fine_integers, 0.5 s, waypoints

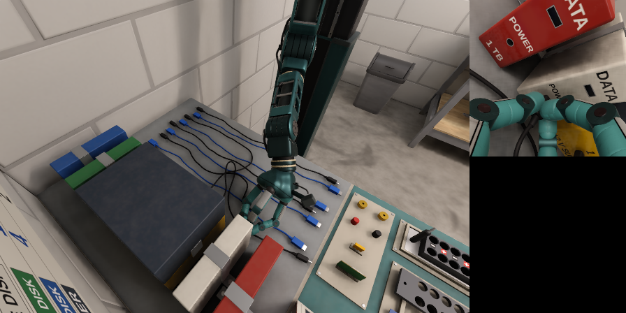R 547 156 48, 90 -5 -43, 18 -86 48, 1, tips 0 -13 151, 1 0 145, -11 7 151. Base. Camera 740 236 542, -53 -36 -77, -59 81 3
54703,15557,4786,23319,5997,14566,104,0,-1260,15135,52,30,14516,-1149,663,15086,0,0,0

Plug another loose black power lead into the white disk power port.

55743,15431,5005,23619,5701,14831,348,0,605,14064,-919,-553,13755,953,-1038,13485,16,0,-3
